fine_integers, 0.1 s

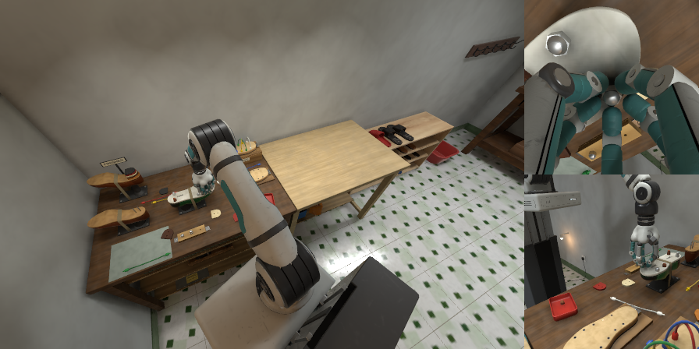R 678 -81 131, 0 0 -100, -92 39 0, 21, tips 0 -18 147, 17 -5 147, 11 14 147, -11 15 146, -17 -5 147. Base. Camera 2 133 978, 49 -45 -75, -68 -74 0
67752,-8092,13087,-17284,26223,45,2053,0,-1821,14656,1724,-526,14665,1091,1429,14661,-1064,1527,14627,-1693,-540,14684,0,0,0

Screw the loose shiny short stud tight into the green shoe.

67743,-8113,13007,-17790,25846,43,1139,0,-1376,14654,1259,-436,14659,813,1048,14653,-873,1149,14624,-1158,-359,14598,0,0,-1
